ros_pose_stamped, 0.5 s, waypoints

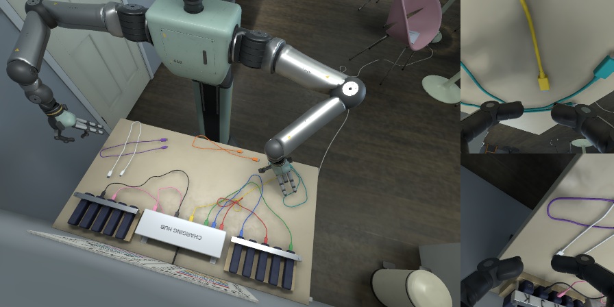R 466 -434 140, 19 16 -97, -65 76 0, 26, tips 0 -23 129, 23 101 130, 0 21 130, -23 103 129. L 321 489 48, -12 37 -92, -90 -43 -6, 25, tips 0 22 129, 23 -102 130, 0 -20 130, -23 -99 133. Base. Camera 768 305 966, -46 -8 -89, -26 96 5
right_pose: {position: {x: 0.4656, y: -0.4340, z: 0.1397}, orientation: {x: -0.344, y: 0.930, z: 0.043, w: 0.118}}
right_gripper: {position: 0.0257}
right_thumb: {thumb_x: 0.0000, thumb_y: -0.0225, thumb_z: 0.1289}
right_index: {index_x: 0.0230, index_y: 0.1013, index_z: 0.1304}
right_middle: {middle_x: 0.0000, middle_y: 0.0208, middle_z: 0.1303}
right_ring: {ring_x: -0.0230, ring_y: 0.1031, ring_z: 0.1287}
left_pose: {position: {x: 0.3214, y: 0.4894, z: 0.0478}, orientation: {x: -0.831, y: 0.520, z: 0.152, w: 0.130}}
left_gripper: {position: 0.0252}
left_thumb: {thumb_x: 0.0000, thumb_y: 0.0225, thumb_z: 0.1291}
left_index: {index_x: 0.0230, index_y: -0.1019, index_z: 0.1299}
left_middle: {middle_x: 0.0000, middle_y: -0.0205, middle_z: 0.1305}
left_ring: {ring_x: -0.0230, ring_y: -0.0986, ring_z: 0.1327}
base: {forward: 0.0000, left: 0.0000, turn_left: 0.000}

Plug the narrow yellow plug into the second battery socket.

right_pose: {position: {x: 0.4656, y: -0.4346, z: 0.1388}, orientation: {x: -0.344, y: 0.931, z: 0.043, w: 0.117}}
right_gripper: {position: 0.0253}
right_thumb: {thumb_x: 0.0000, thumb_y: -0.0227, thumb_z: 0.1292}
right_index: {index_x: 0.0230, index_y: 0.1029, index_z: 0.1297}
right_middle: {middle_x: 0.0000, middle_y: 0.0211, middle_z: 0.1305}
right_ring: {ring_x: -0.0230, ring_y: 0.1031, ring_z: 0.1291}
left_pose: {position: {x: 0.3158, y: 0.4926, z: 0.0357}, orientation: {x: -0.831, y: 0.519, z: 0.152, w: 0.129}}
left_thumb: {thumb_x: 0.0000, thumb_y: 0.0228, thumb_z: 0.1293}
left_index: {index_x: 0.0230, index_y: -0.1031, index_z: 0.1287}
left_middle: {middle_x: 0.0000, middle_y: -0.0202, middle_z: 0.1303}
left_ring: {ring_x: -0.0230, ring_y: -0.1027, ring_z: 0.1287}
base: {forward: 0.0001, left: 0.0000, turn_left: 0.000}
